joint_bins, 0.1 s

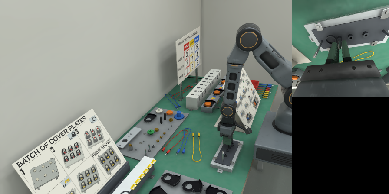R joints -13 34 141 3 5 10, 324 61 63, 0 0 -100, -1 100 0, 13. Torso joints 579. Base. Camera 37 1154 878, 51 -74 -44, -85 -52 -11

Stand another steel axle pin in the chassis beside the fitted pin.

128 128 128 128 128 128 35 128 128 128 128
